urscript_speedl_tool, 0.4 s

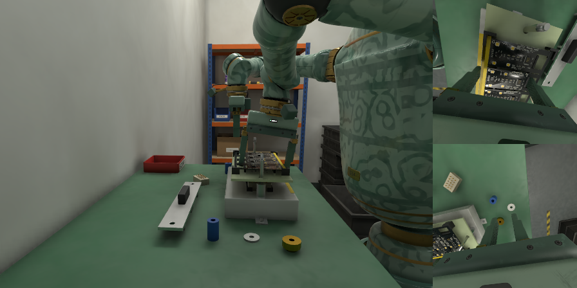R 67 117 896, 1 100 0, 7 0 100, 30. L 114 157 629, -14 99 1, -99 -14 7, 96. Base. Camera 249, 0 17 99, 100 0 0

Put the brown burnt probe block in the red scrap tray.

speedl(in_tool([0.000, 0.000, 0.000, 0.00, 0.00, 0.00]), a=5) # right
rq_move(186) # right
speedl(in_tool([-0.003, 0.010, -0.070, 0.00, 0.00, 0.00]), a=5) # left
rq_move(55) # left
set_base([0.000, 0.000, 0.000])
